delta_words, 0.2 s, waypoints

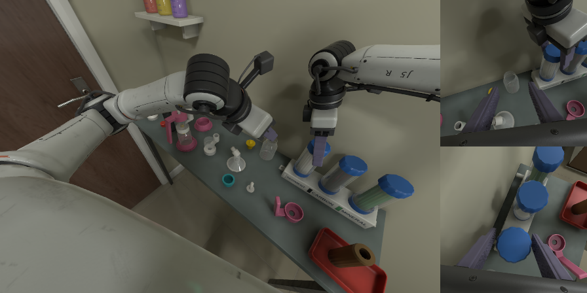R 304 352 287, 30 94 -16, -46 0 -89, 71. L 123 284 316, 55 72 43, 61 0 -79, 60. Base. Camera 507, 0 75 66, 100 0 0

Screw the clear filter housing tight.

R right 1 down 1 away 2 ccw 18 L right 0 B500500500
